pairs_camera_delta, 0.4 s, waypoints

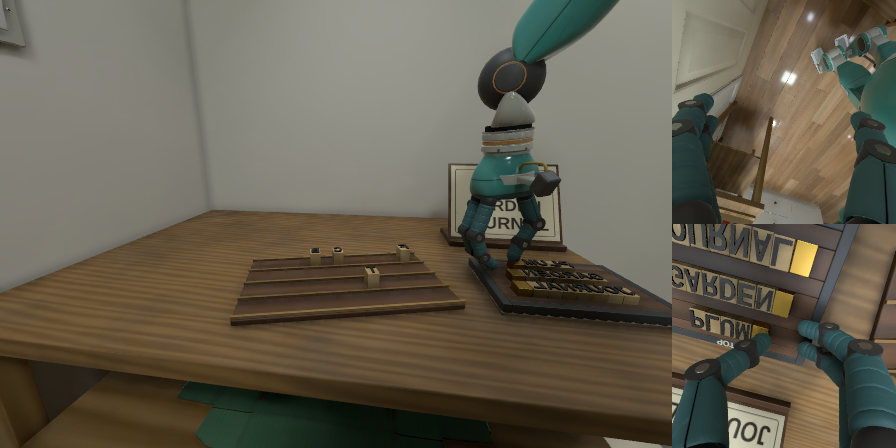R 243 44 423, 12 95 30, -98 15 -9, 25, tips 0 -21 145, 12 21 147, -12 21 146. L -301 1 -284, -1 96 27, 96 -7 26, 126, tips 0 75 145, 12 -74 147, -12 -74 147. Base. Head -46 16. Camera 198, 0 -96 -27

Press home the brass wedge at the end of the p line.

R: position x=+0 y=+15 z=+4 rotation rx=+0.0 ry=-0.1 rz=+0.5 grip=+1 thumb thumb_x=+0 thumb_y=-1 thumb_z=+0 index index_x=+0 index_y=+1 index_z=+0 middle middle_x=+0 middle_y=+0 middle_z=+0 | L: position x=+0 y=+0 z=+1 rotation rx=-0.1 ry=+0.0 rz=+0.0 | base forward=+0 left=+0 turn_left=+0.0
